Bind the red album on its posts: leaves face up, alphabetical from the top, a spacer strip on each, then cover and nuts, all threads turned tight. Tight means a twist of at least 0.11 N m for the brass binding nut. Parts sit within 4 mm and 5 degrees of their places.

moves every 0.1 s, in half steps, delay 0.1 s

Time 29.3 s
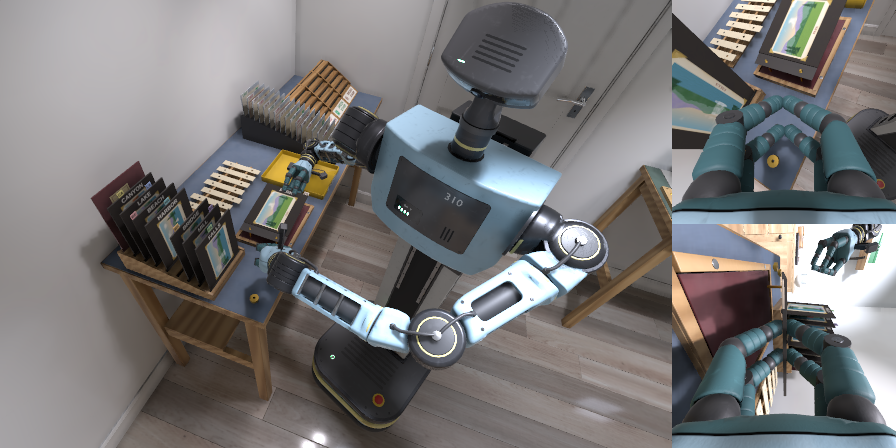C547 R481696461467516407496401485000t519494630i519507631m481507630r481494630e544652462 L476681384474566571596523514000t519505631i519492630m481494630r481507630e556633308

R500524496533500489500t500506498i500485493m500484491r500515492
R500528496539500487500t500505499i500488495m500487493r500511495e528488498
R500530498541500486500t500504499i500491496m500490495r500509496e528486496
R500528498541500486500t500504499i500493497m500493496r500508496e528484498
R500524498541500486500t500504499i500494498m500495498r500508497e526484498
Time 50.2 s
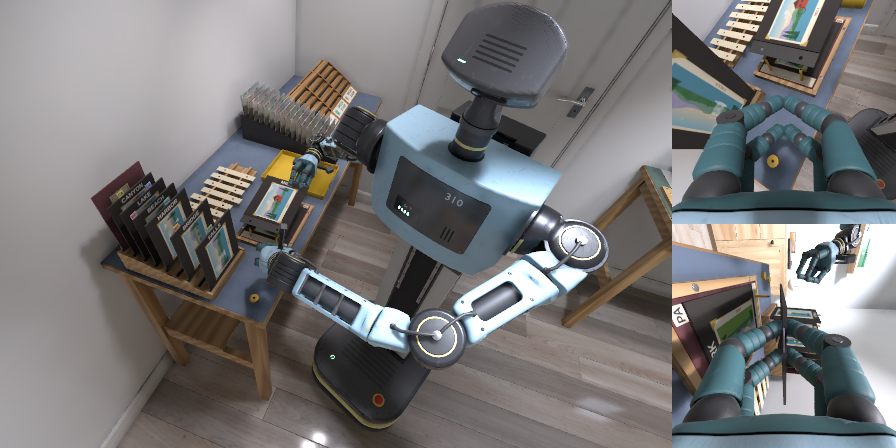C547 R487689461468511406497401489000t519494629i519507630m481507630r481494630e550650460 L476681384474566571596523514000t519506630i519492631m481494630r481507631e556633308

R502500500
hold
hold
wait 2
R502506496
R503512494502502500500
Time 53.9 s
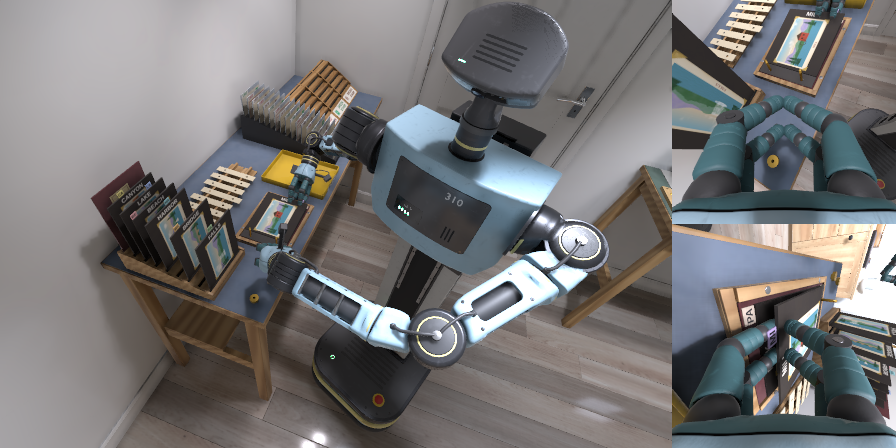C547 R486705459474558423482419445002t519490632i519508630m481507630r481490632e558646458 L476681384474566571596523514000t519506630i519492631m481494630r481507631e556633308

R502500500i500498500
Rm500498500
hold
hold
R504496504504500498500t500502499i500499499m500499500r500503499
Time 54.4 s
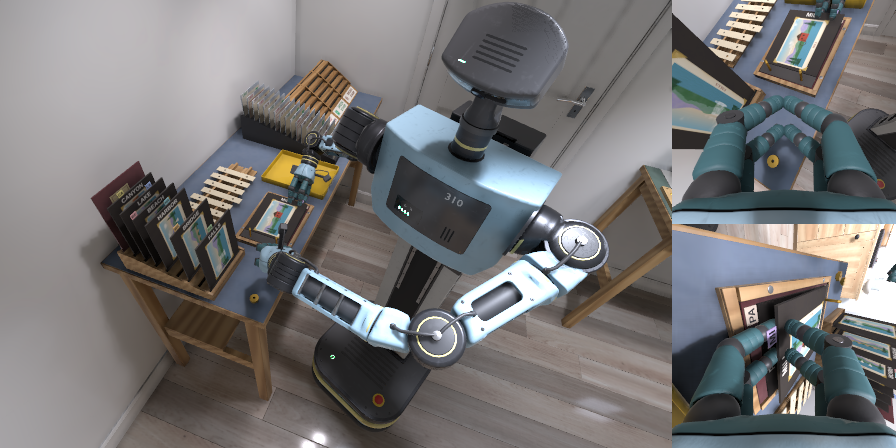C547 R486706459474560424481420443003t519490632i519508631m481508630r481490632e558647458 L476681384474566571596523514000t519506630i519492631m481494630r481507631e556633308

R505492512510500497500t500499500i500500499m500500499r500501500e502502496
R504486526518496496500t500498500i500502500m500502500r500498500e500502498 Li500504498
R501480538526488498500t500496500i500504501m500504500r500496500e495494510
R483474553536470505500t500490499i500510500m500510500r500490499
R463468561541452514500t500489499i500511500m500511500r500490499e452484548
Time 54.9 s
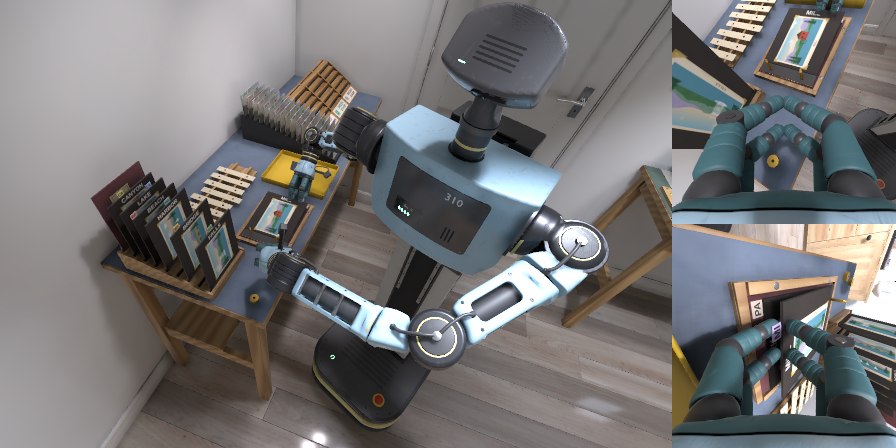C547 R487704463477567429481426436007t519487632i519511631m481510631r481488632e559647458 L476681384474566571596523514000t519506630i519493630m481494630r481507631e556633308

R444466565542436520500t500492499r500493499e429490552
R432464564542426524500t500498499e421484555 Lr500497498
R429466554540418528500t500501500e421476553
R430468544538414529500
R431470534535410531500e431476536
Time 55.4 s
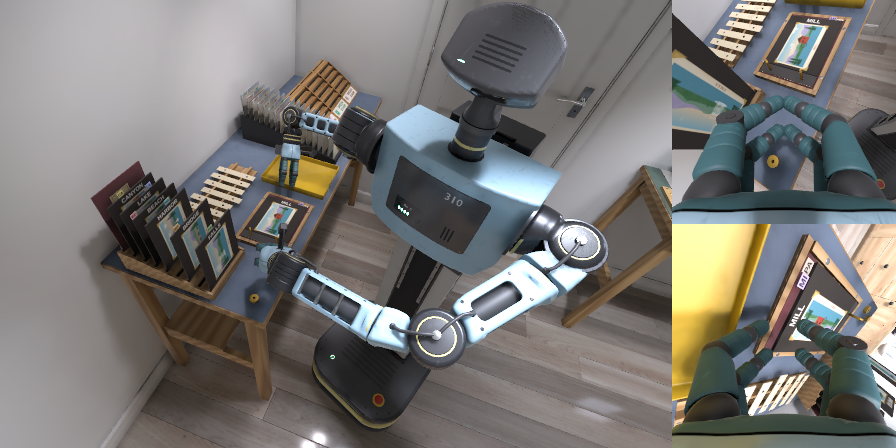C547 R476698477495584446525449418027t519478631i519521631m481521631r481479631e545643469 L476681384474566571596523514000t519506630i519493630m481494630r481507630e556633308

R431472528533410531500e434488524 Li500503499r500497499
R432474524533410533500e440488519
R432476522531408531500e445494511
R434482522528406529500e445494509
R436488522524404526500e443490509
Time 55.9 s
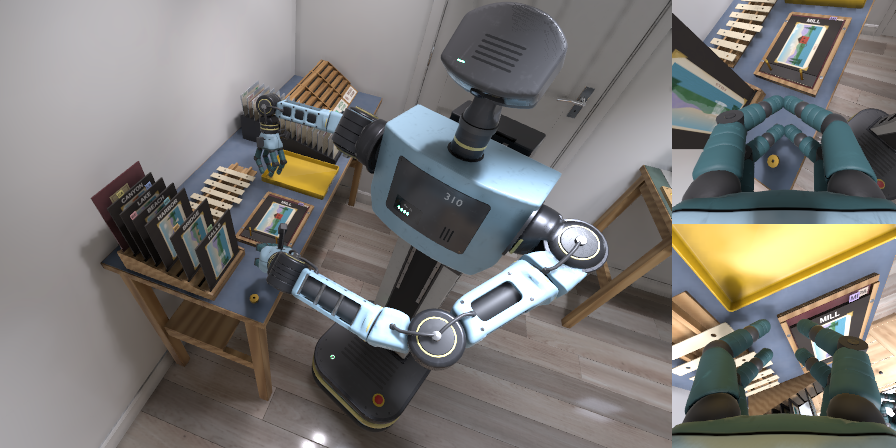C547 R461692484503595469582480447027t519479631i519521631m481521631r481479631e531639475 L476681384474566571596523514000t519506630i519492630m481494630r481507630e557633307

R438498523518402522500e439488507
R440504521515400517500e436492502
R442508521511398515500e434488502
R442508521511398513500e436486500 Lm500504498
R442508521511398513500e438492495
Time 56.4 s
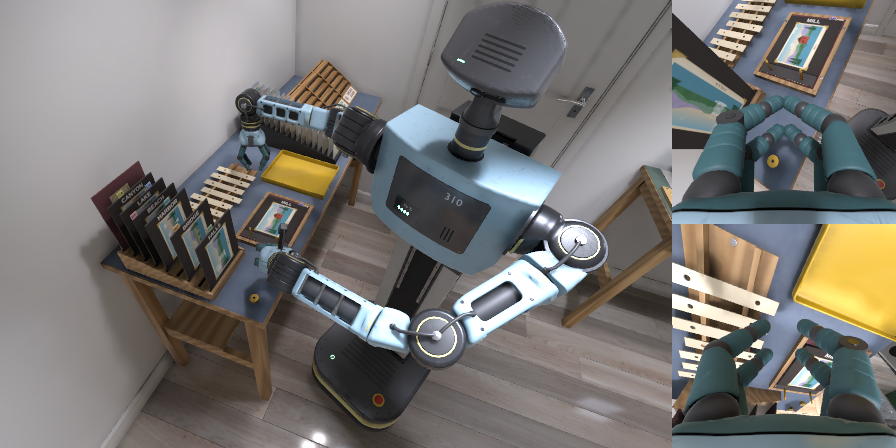C547 R447692489505599484599497515027t519479631i519521631m481521631r481479631e518637476 L476681384474566571596523514000t519506630i519492630m481494630r481507630e557633307

R442508521511398513500e440490493 Lr500496499
R444508521511398513500e448486493 Lm500504499
R446510521511402513500e455490490
R454514518511414513500e461500489
R463518515509430511500e467504487
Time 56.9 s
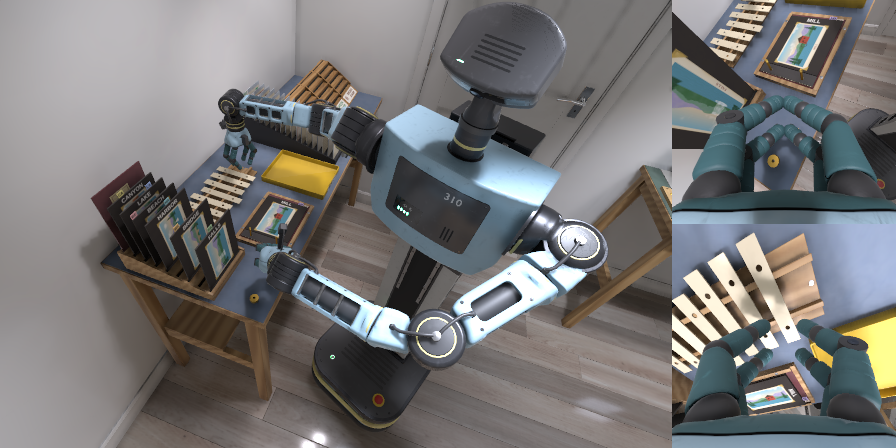C547 R434695494504600496561501579027t519479631i519521631m481521631r481479631e506634475 L476681384474566571596523514000t519506630i519492630m481494631r481507631e557633307

R477518508505454507500
R490516505
R498510502502492502500
hold
hold
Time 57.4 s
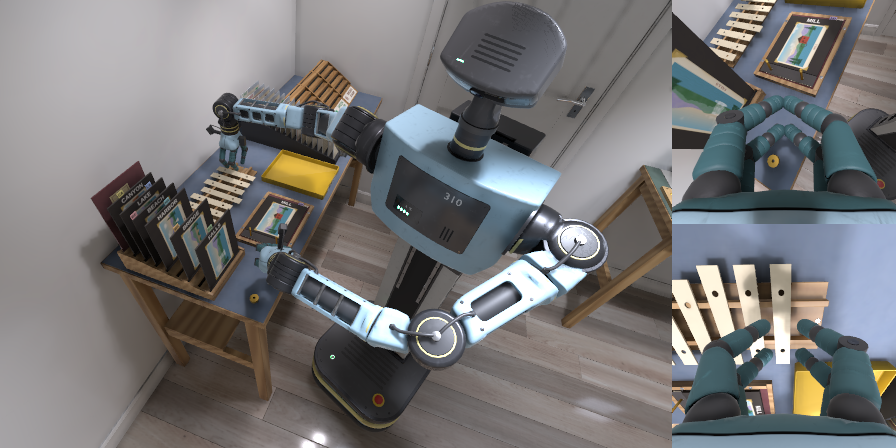C547 R428698496500600500532500595027t519479631i519521631m481521631r481479631e501635473 L476681384474566571596523514000t519506630i519492630m481494631r481507631e557633307

hold
R504502498t500501500i500499500r500501500
R502508498t500504499i500494499m500495499r500506499
R502518498t500501500i500499500m500501500r500501500 Lm500503498
R502526500500498500500m500500501
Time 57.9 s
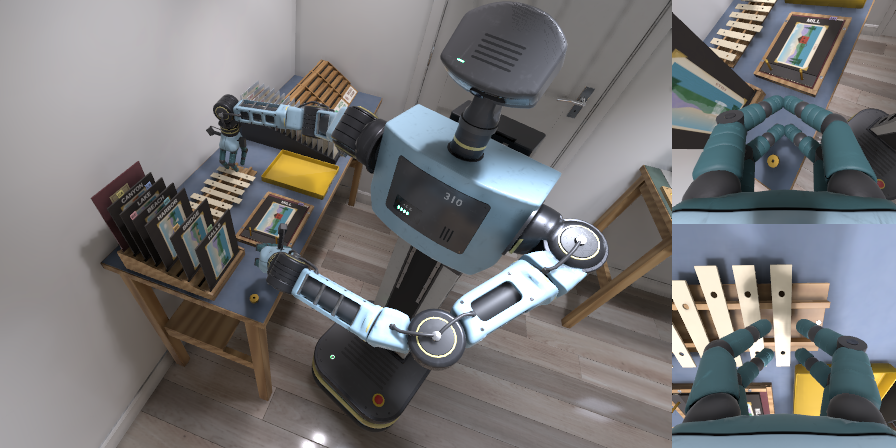C547 R428700496500600500532500595023t519480631i519519631m481520630r481481631e501635473 L476681384474566571596523514000t519506630i519492630m481494631r481507631e557633307

R502532500m500501501 Lr500497498
R500532500
R500526498
R502518498
R504510498
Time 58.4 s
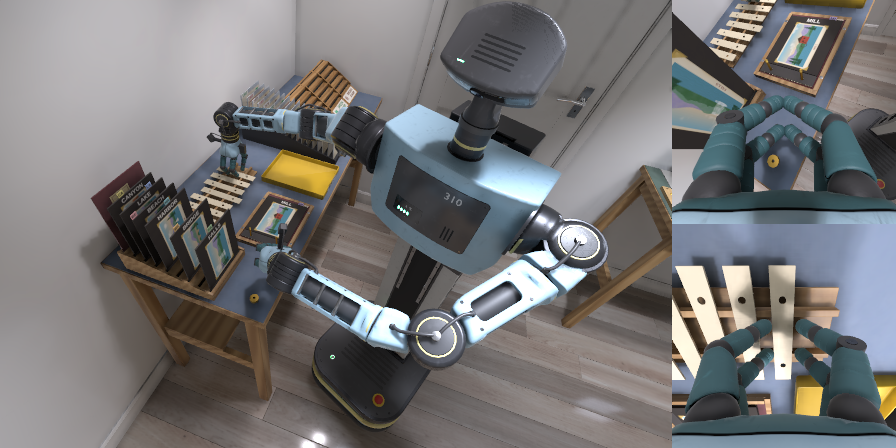C547 R428706496500600500531500595024t519480631i519520631m481520631r481480631e499636472 L476681384474566571596523514000t519506630i519492630m481494630r481507630e557633307

R504504500
hold
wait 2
Rt500505500i500496500m500495500r500504500
hold
Rt500505500i500496500m500495500r500505500
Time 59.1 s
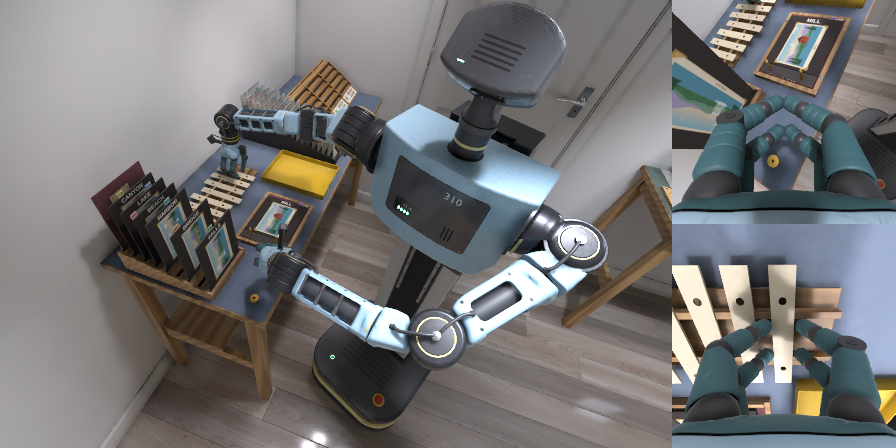C547 R428707496500600500531500595023t519480631i519520631m481520631r481481631e499637471 L476681384474566571596523514000t519506630i519492630m481494630r481507630e557633307

Rt500501500i500498500m500499500r500502500
Rt500503499i500496499m500494498r500504499
Rt500505498i500492497m500491496r500508497
hold
Rt500506498i500492497m500492497r500508497
R502496500i500494498m500494498r500506498
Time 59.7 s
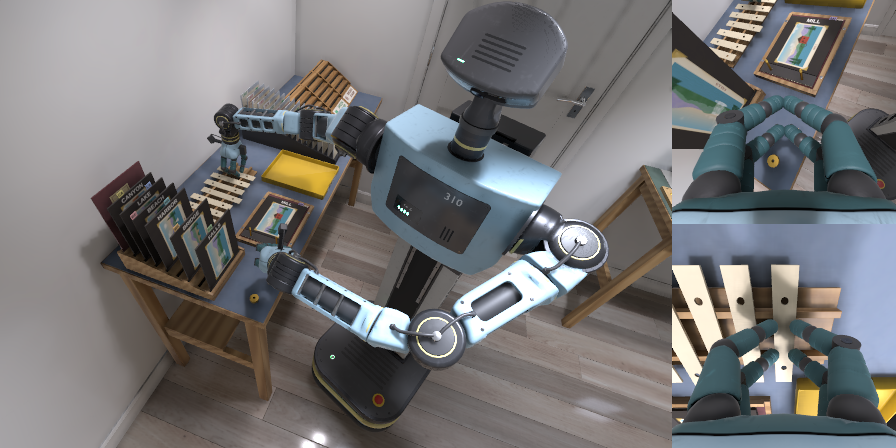C547 R428707496500600500531500595009t519487630i519512629m481512629r481488629e499637472 L476681384474566571596523514000t519506630i519492630m481494630r481507630e557633307

R502488500t500504499i500494498m500493498r500506498
R504472496t500504499i500493498m500492498r500507498
R509456489t500505498i500492497m500491497r500509497 Li500504499
R523450466
R540454433e559512513
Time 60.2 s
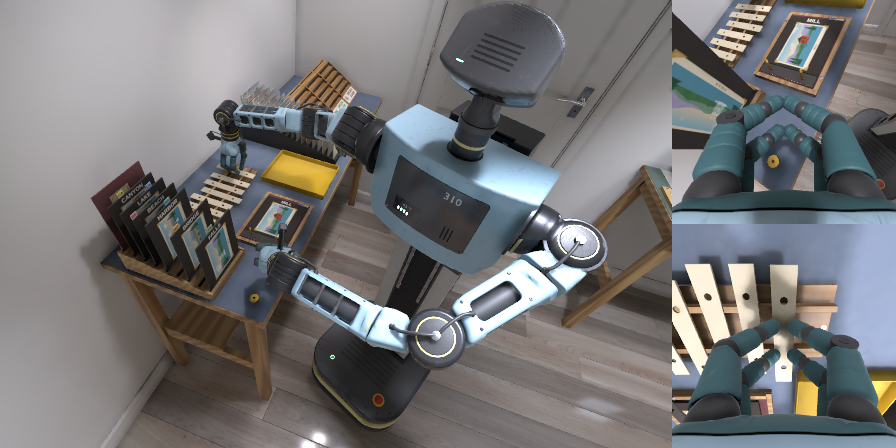C547 R428702495500600500531500595007t519488630i519512629m481511630r481488630e501636473 L476681384474566571596523514000t519506630i519493631m481494630r481507630e557633307

R561464399e578524509 Li500504498
R575474374
R583478361
R585482353
R587484351
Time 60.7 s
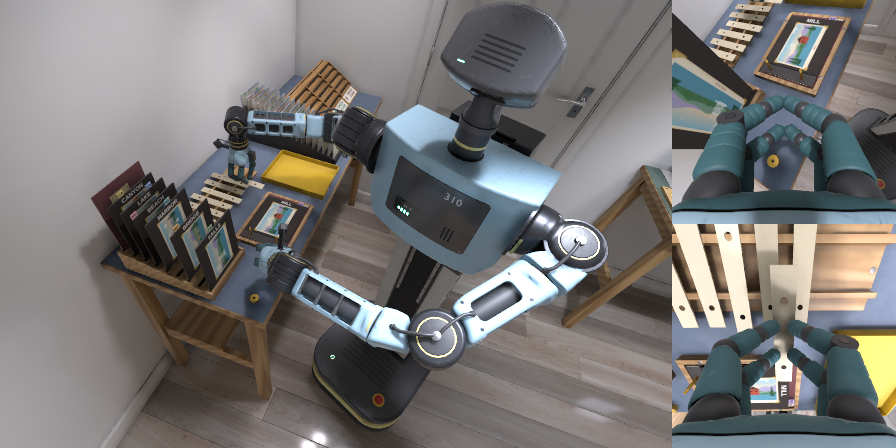C547 R441696472499600502531499595007t519488630i519512629m481511630r481488630e517640475 L476681384474566571596523514000t519506630i519493630m481494630r481507630e557633307

R587484351e551524486
R587484351
R583484355
R576488366
R564496385
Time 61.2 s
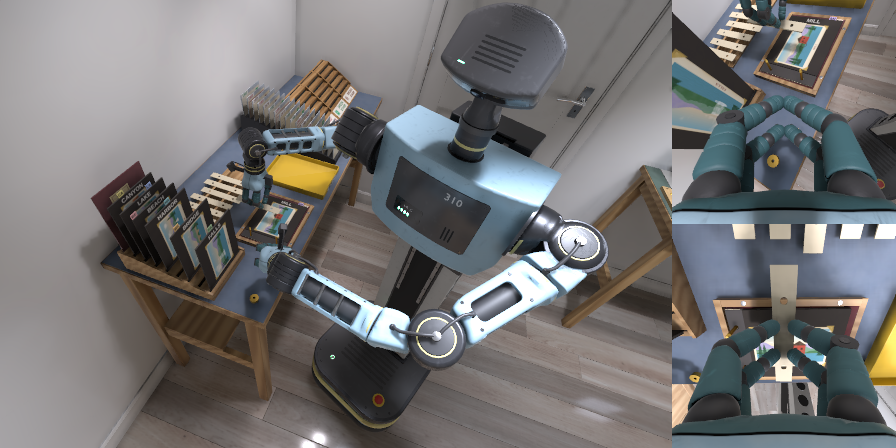C547 R459692440499600502531499595007t519488630i519512629m481511630r481488630e528644473 L476681384474566571596523514000t519506630i519493630m481494630r481507630e556633308

R548504414 Li500503499
R529514446
R515518471
R507518489
R504512496
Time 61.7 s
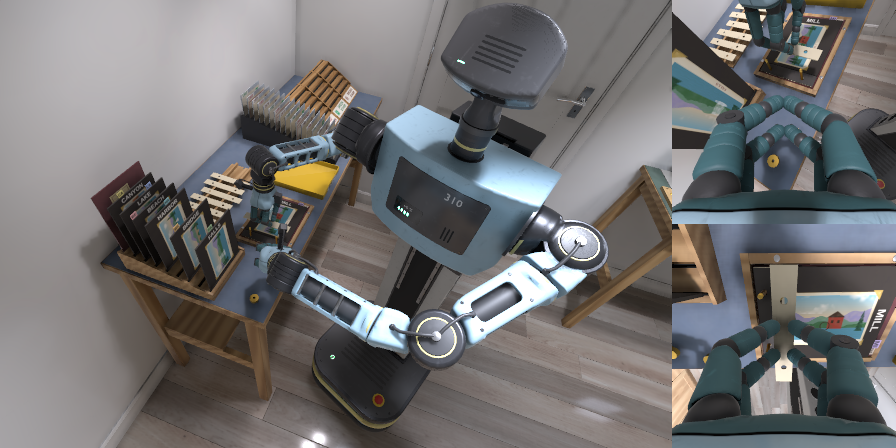C547 R466695426500600501531499595007t519488630i519512629m481511630r481488630e528646471 L476681384474566571596523514000t519506630i519493631m481494630r481507630e556633308

Re507506495
hold
hold
hold
hold
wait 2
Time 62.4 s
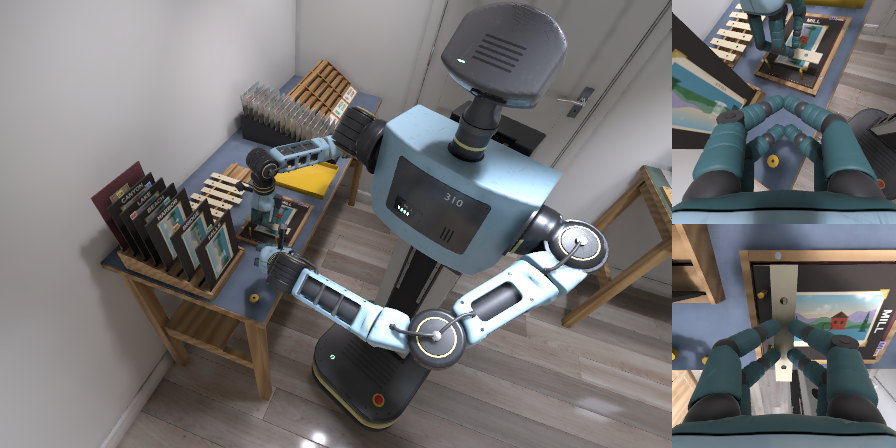C547 R466696426500600500531500595007t519488630i519512629m481511630r481488630e528647470 L476681384474566571596523514000t519506630i519493631m481494630r481507630e556633308

R497502486
R492504473498500500500
R489504467
R490504473 Lr500496499
R494506481 Lm500504499
R499510490
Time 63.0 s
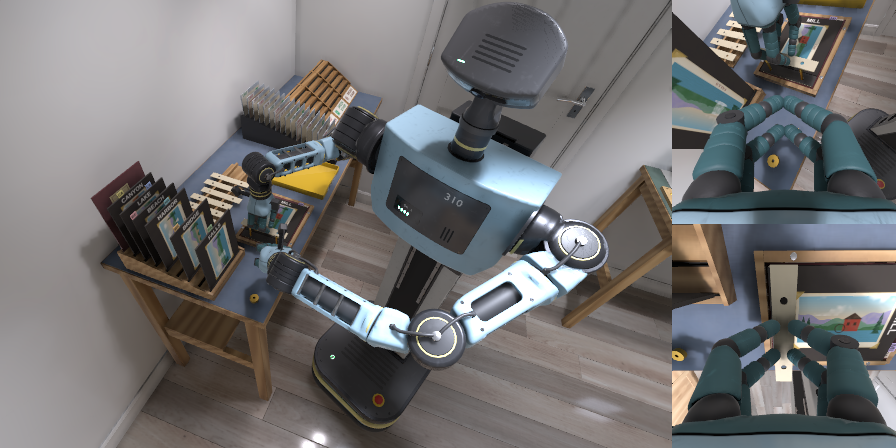C547 R464697421500600500531500595007t519488630i519512629m481511630r481488630e524648469 L476681384474566571596523514000t519506630i519493631m481494630r481507630e556633308

R502514496
R502516498
R502516500
R502514500
hold
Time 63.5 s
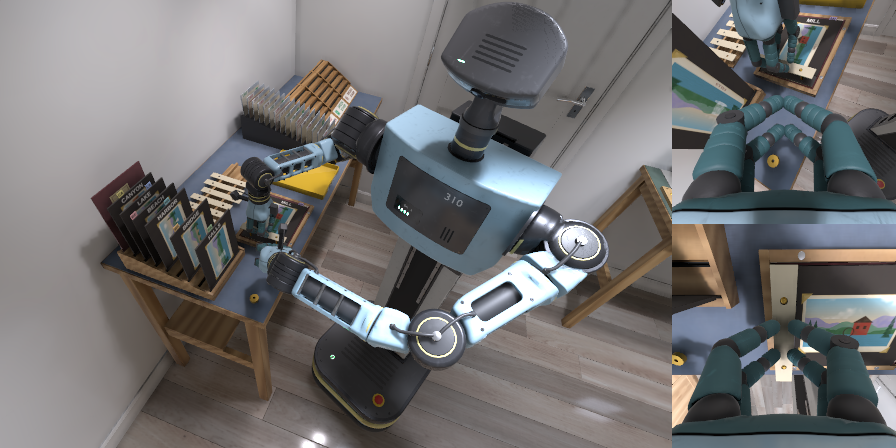C547 R464700420500600500531500595007t519488630i519512629m481511630r481488630e523649468 L476681384474566571596523514000t519506630i519493631m481494631r481507631e556633308

R504504500
hold
hold
Lm500503498
Lr500497498
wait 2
R502504500
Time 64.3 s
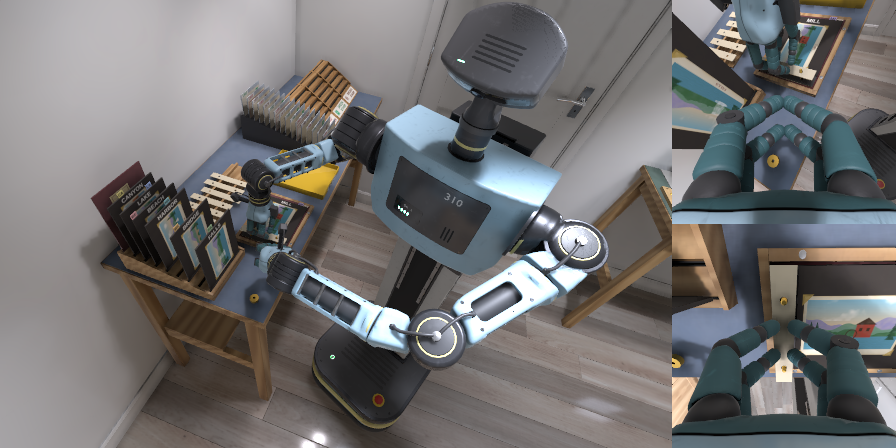C547 R464701420500600500531500595007t519488630i519512629m481511630r481488630e523649468 L476681384474566571596523514000t519506630i519493631m481494630r481507630e556633308

R502510500
R502518500500500502500
R502524500500500504500
R504524500
R504520500
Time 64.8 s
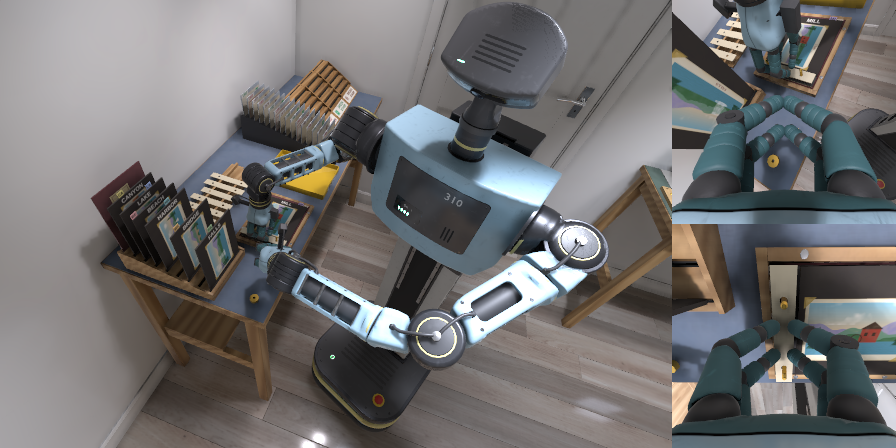C547 R464705420499600499531501595007t519488630i519512629m481511630r481488630e524649468 L476681384474566571596523514000t519506630i519493631m481494630r481507630e556633308

hold
hold
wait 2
Rt500504499i500493498m500492497r500507497
Rt500501500i500498500m500497499r500503499
R502494500t500497501i500503501m500503501r500498501
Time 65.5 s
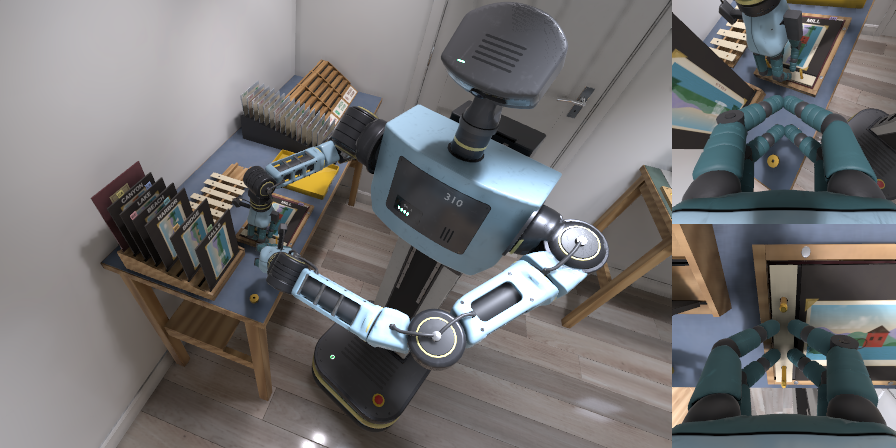C547 R464707420499600499531501595007t519488630i519511630m481511630r481488630e525649468 L476681384474566571596523514000t519506630i519493631m481494630r481507630e556633308

R502486500t500496501i500505501m500505501r500496501
R498470504502502502500t500495501m500506501r500495501
R491448507500506502500t500497501i500503501m500504501r500496501
R471422515500516500500
R446400525500530500500e446492503
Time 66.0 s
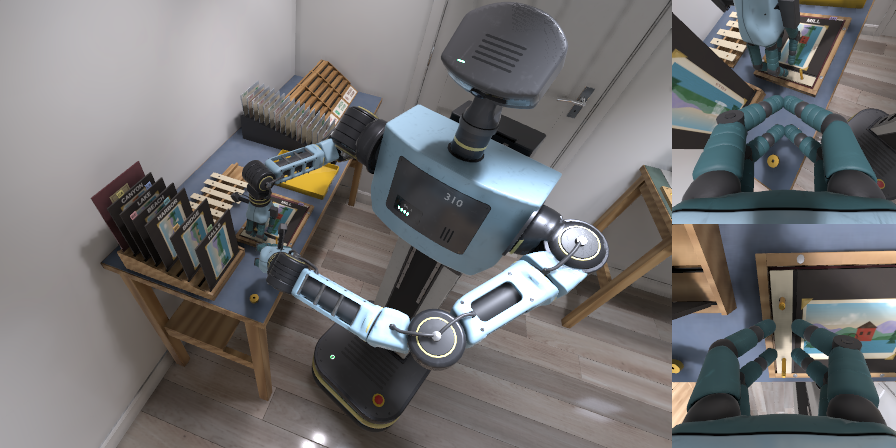C547 R463701421498600500533501594016t519484631i519516631m481516631r481484631e524649469 L476681384474566571596523514000t519506630i519493631m481494630r481507630e556633308

R421382533500542500500e416472515
R404372538500550502500e397442525
R394364541500552502500e389422526
R392360541498554502500e392422515
R390360541498556502500m500499500e393418503
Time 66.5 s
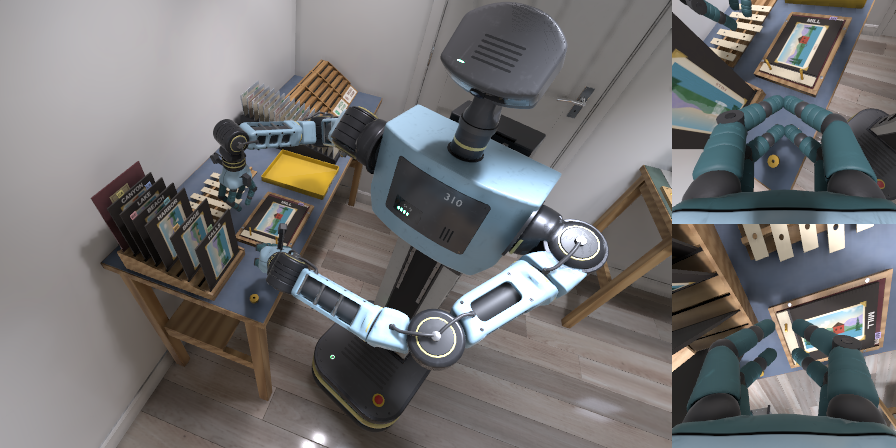C547 R444675428498600500561502579016t519484631i519516631m481517631r481484631e508641472 L476681384474566571596523514000t519506630i519493631m481494630r481507630e556633308

R390360539498556504500e400418493
R393370529500558504500
R397386511500562504500
R405416484500568504500
R412448452500574504500
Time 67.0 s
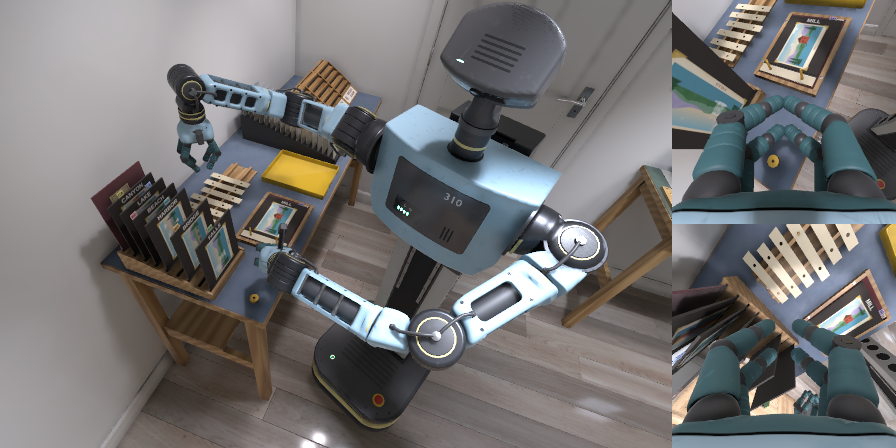C547 R421649434497600500589503546016t519484631i519516631m481516631r481484631e486625470 L476681384474566571596523514000t519506630i519493631m481494630r481507630e557633307

R418474427500578504500
R422488411500580504500
R426496409498578504500
R431500412497572506500
R445508423497560506500
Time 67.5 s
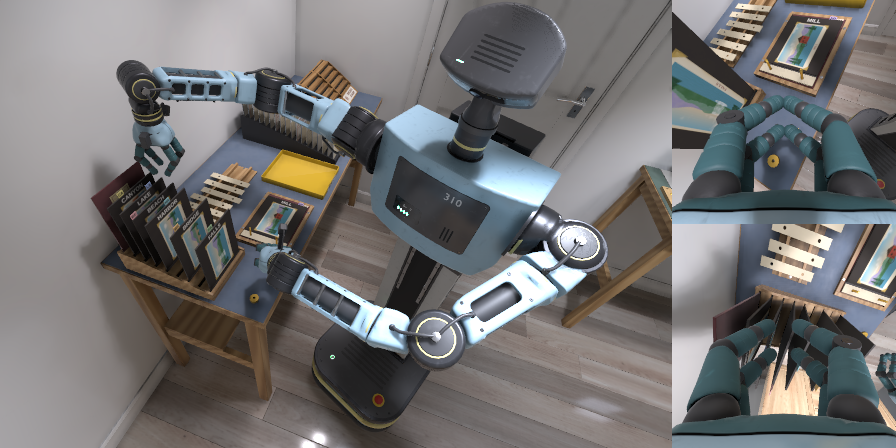C547 R403644418496600501600504492016t519484631i519516631m481516631r481484631e470607459 L476681384474566571596523514000t519506630i519493631m481494630r481507630e557633307

R459516436498540504500
R474522452498522504500
R487520469500510502500
R493512483
R501506494500502502500
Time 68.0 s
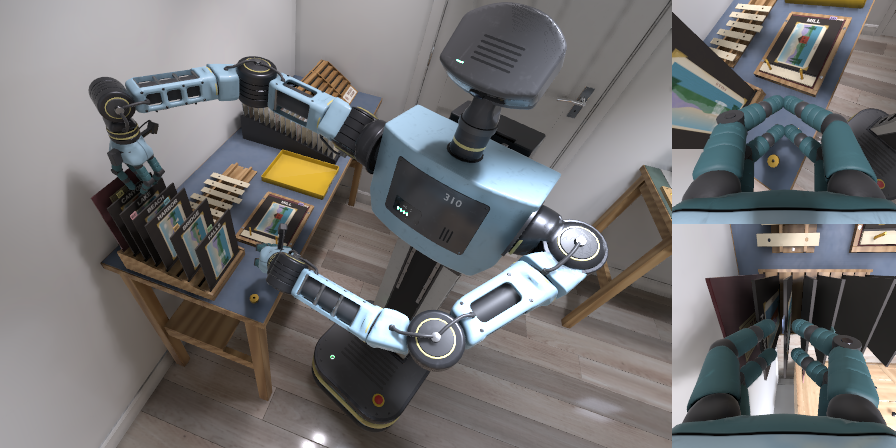C547 R396648406495600502595505469016t519484631i519516631m481516631r481484631e463596447 L476681384474566571596523514000t519506630i519493631m481494630r481507630e557633307

hold
hold
hold
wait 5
Rt500504499i500496499m500496499r500504499
R506498501t500511496i500485494m500485494r500515494
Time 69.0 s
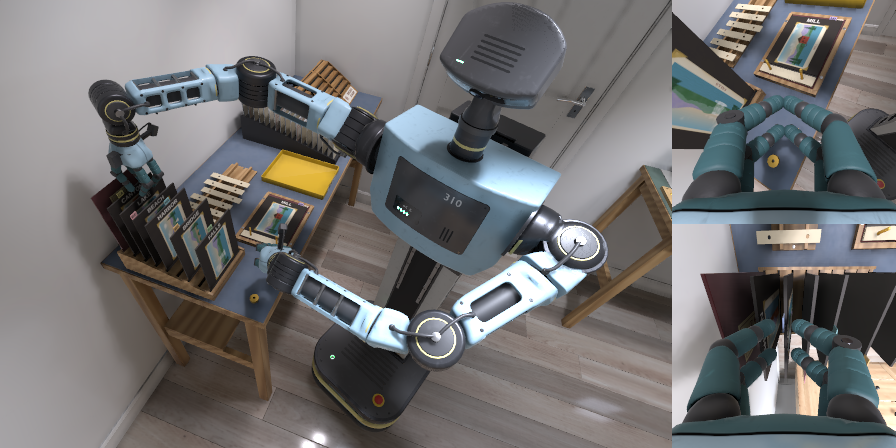C547 R395649406494600502595506468016t519484631i519516631m481516631r481484631e463596447 L476681384474566571596523514000t519506630i519493631m481494630r481507630e557633307

R506500501t500505498i500494498m500493498r500507498
R506502501t500511496i500484493m500484493r500516493
R506508501t500499501i500500501m500500501r500500501
R506514501t500496502i500506503m500506503r500494503
R506524499m500507503r500494503
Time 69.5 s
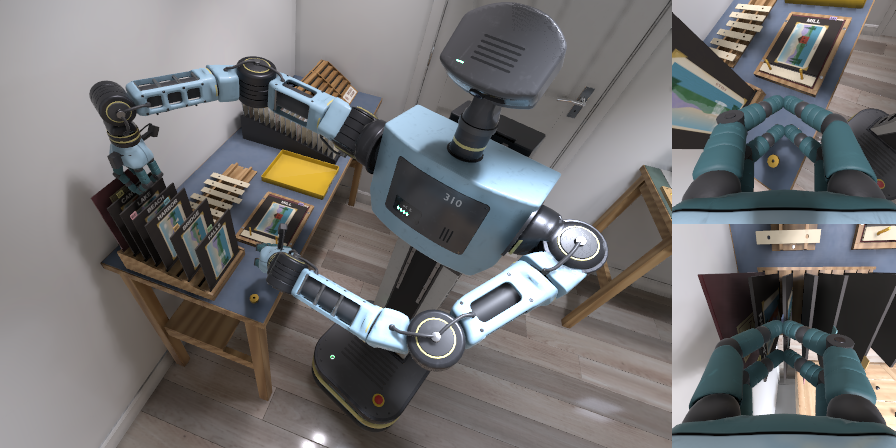C547 R396650406494600502595506468000t519492629i519505627m481506628r481493628e463596447 L476681384474566571596523514000t519506630i519493631m481494630r481507630e557633307

R506530499t500495502i500508503
R506528501t500498501i500504502
R504522500
R504512500
Ri500499500
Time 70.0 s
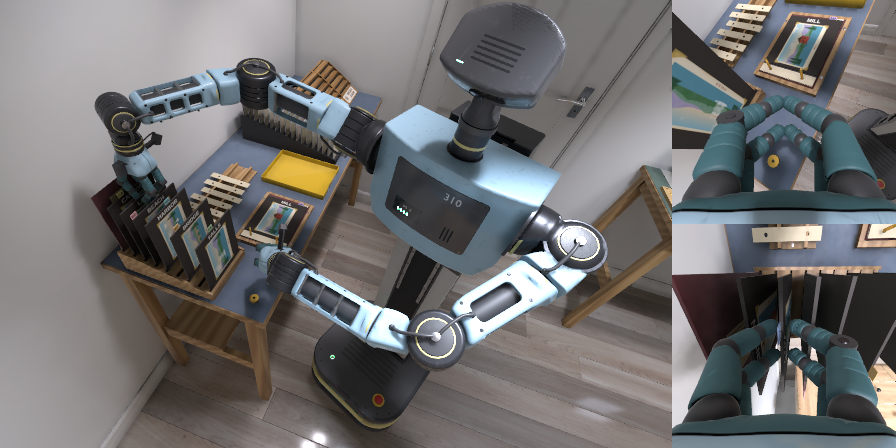C547 R396655406495600502595506468010t519487631i519513631m481512631r481488631e463598448 L476681384474566571596523514000t519506630i519493631m481494630r481507630e557633307

hold
hold
Rt500505500i500494500m500496500r500505500
hold
Rt500506500i500494500m500495500
Rt500506500i500494500m500495500r500505500
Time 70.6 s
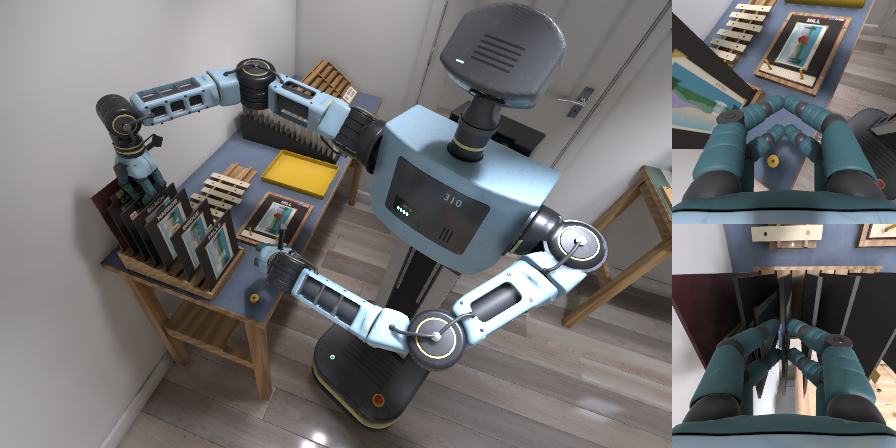C547 R396656406494600502595506468002t519491631i519509632m481510631r481491631e463598448 L476681384474566571596523514000t519506630i519493631m481494630r481507630e557633307

R504494500t500501500i500498499m500499500r500501500
R504484500498500498500t500512494i500481490m500483491r500518491
R503468508497500494500t500522485i500465475m500468477r500533477
R504444518491500489500t500530478i500457462m500459465r500541464
R516436552483500490500i500458463m500461466r500540465
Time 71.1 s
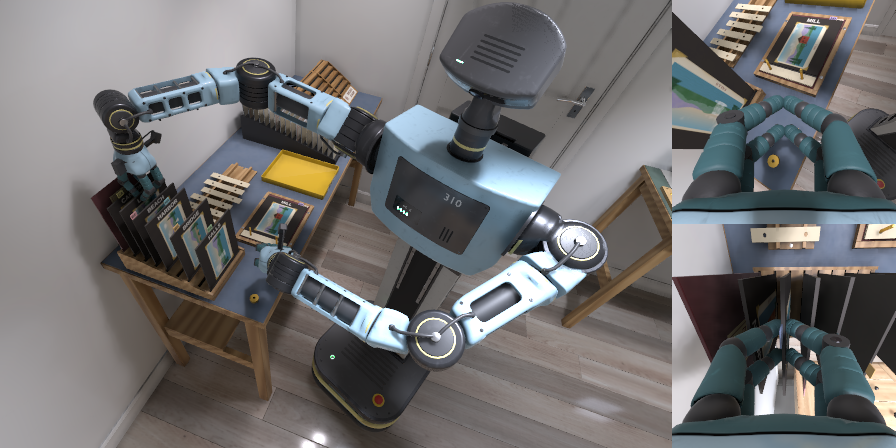C547 R396653406497600501595503468000t519493630i519507631m481507630r481493631e463597447 L476681384474566571596523514000t519506630i519493631m481494630r481507630e557633307

R533442601470500495500t500528481i500459464m500461467r500539466
R553460649459500504500t500527481
R570482689449500512500e596668593
R580500708444502515500e611640580
R583506718444504517500e612586570
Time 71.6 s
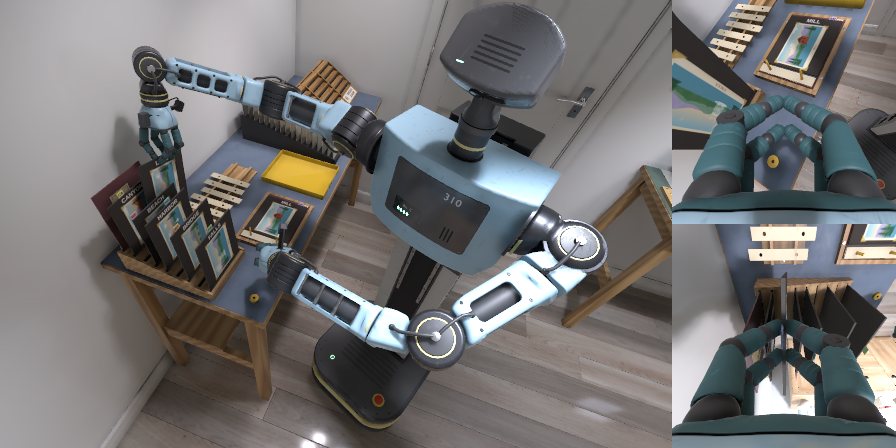C547 R404643432495596473595496469000t519494630i519507631m481507630r481494630e474615462 L476681384474566571596523514000t519506630i519493631m481494630r481507630e557633307

R586510704447508513500e603540561
R591516675447514503500e583522543
R596532623449522489500e572522530
R602550567450530472500e572532520
R606562523452536458500e581540515 Lr500496499
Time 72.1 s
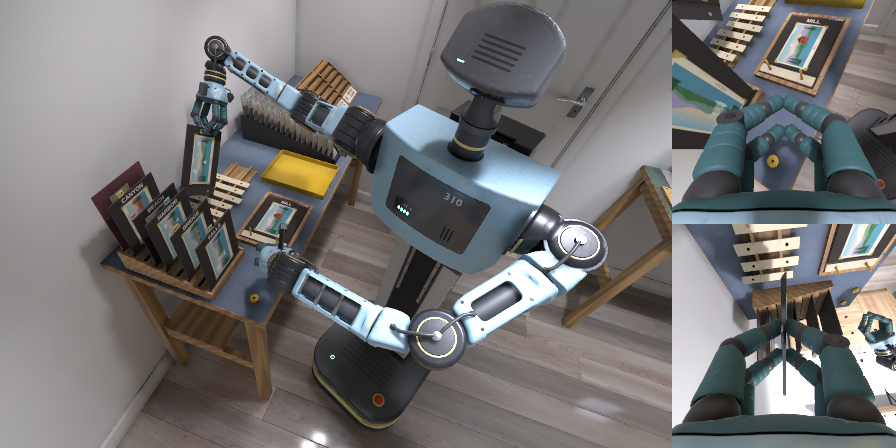C547 R422647468488577438592485463000t519494630i519507631m481507630r481494630e495628474 L476681384474566571596523514000t519506630i519493631m481494630r481507630e557633307

R610568500452538450500e587542510
R611570492450538447500
R613572490451538445500e593546494
R613572488449540445500e595542490
R613572488449540445500 Lm500504499
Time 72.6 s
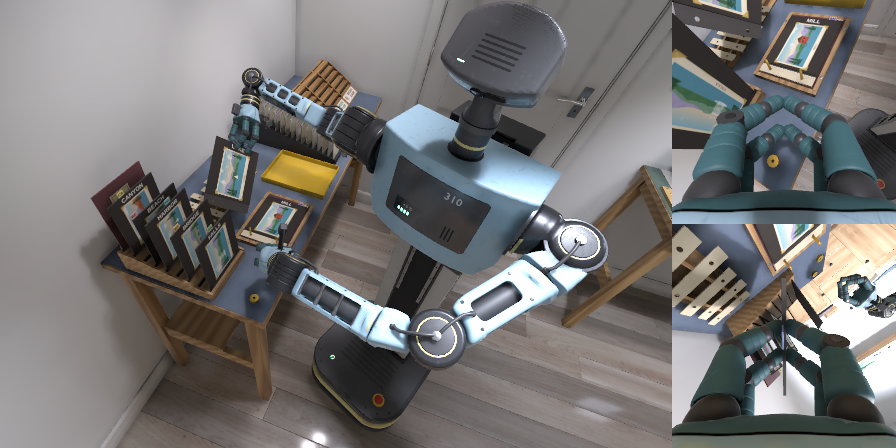C547 R445662468491554417565440454000t519494630i519507631m481507630r481494630e514638475 L476681384474566571596523514000t519506630i519493631m481494630r481507630e557633307

R613572488449540445500
R614572486449538445500
R612574486449538445500
R612574484451538445500
R600570487456534452500
